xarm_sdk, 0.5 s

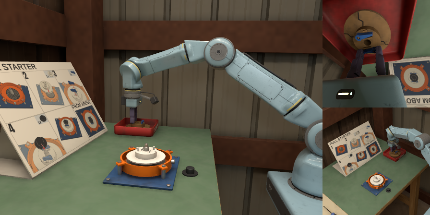R 698 -133 48, 0 0 -100, -1 100 0, 29. Base. Camera 445 793 275, 15 -97 -18, -99 -15 3
arm.set_servo_cartesian([698.1, -133.2, 47.8, 179.9, 0.1, -179.5])
arm.set_gripper_position(344)
base.move(0.0, 0.0, 0.0)

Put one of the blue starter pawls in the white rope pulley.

arm.set_servo_cartesian([686.7, -95.1, 94.0, 179.9, 0.1, -179.4])
arm.set_gripper_position(0)
base.move(0.0, 0.1, 0.0)
